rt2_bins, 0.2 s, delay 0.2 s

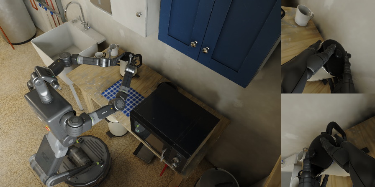R 709 67 1033, 1 94 -33, 89 -16 -43, 52, tips 69 87 86, 33 149 89, 5 160 94, -24 151 89, -49 124 81. L 711 46 1038, 67 -67 -34, -52 -74 43, 52, tips 68 -88 87, 32 -150 88, 4 -160 93, -25 -152 87, -50 -123 83. Camera -132 -910 2261, 44 42 -80, 68 -73 0

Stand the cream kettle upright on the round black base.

0 127 132 130 127 129 105 159 128 128 128 129 127 128 128 127 129 128 127 130 128 128 129 123 132 128 128 127 103 160 128 128 128 129 130 130 129 129 130 129 130 129 129 129 129
